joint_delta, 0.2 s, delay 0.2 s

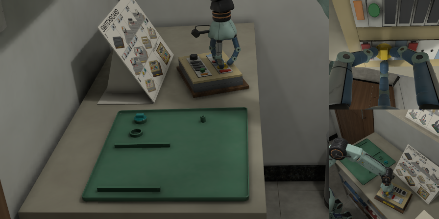R joints 46 34 92 8 48 53, 364 -390 74, 1 0 -100, -24 -97 0, 24, tips 0 -21 146, 17 10 146, -17 10 145. Torso joints 267. Base. Camera 293 1327 770, 15 -88 -45, -99 -12 -9

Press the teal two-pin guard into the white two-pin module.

R500493498499509502507t500498500i503502501m496502501 B500500500
